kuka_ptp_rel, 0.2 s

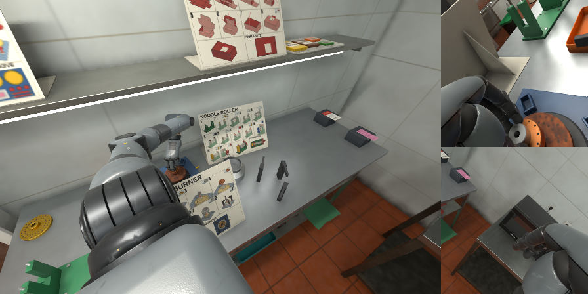R joints 45 99 -13 100 -85 82 -159, 511 -330 586, 0 0 -100, 100 0 0, 96, tips 17 -13 122, 29 106 123, 6 107 125, -18 107 121. L joints -2 67 -4 54 86 -107 -160, 231 666 120, -1 0 -100, 60 80 0, 23, tips 16 -27 124, 25 -67 125, 6 -65 125, -13 -40 66. Torso joints 859. Base. Head 54 43. Camera 98 67 769, 43 60 -68, 81 -58 0

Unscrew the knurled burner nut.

R: PTP_REL {A1 -0.03, A2 0.06, A3 0.04, A4 0.07, A5 0.04, A6 -0.01, A7 0.04}
L: PTP_REL {A1 -0.60, A2 -0.78, A3 4.46, A4 -3.48, A5 3.56, A6 1.07, A7 9.32}
L: GRIP(7.9)
L: SET_thumb({thumb_x 1.2, thumb_y -7.4, thumb_z -2.8})
L: SET_index({index_x -0.6, index_y 4.0, index_z -0.7})
L: SET_middle({middle_x 0.0, middle_y 3.6, middle_z -2.3})
L: SET_ring({ring_x 0.0, ring_y 0.0, ring_z -1.0})
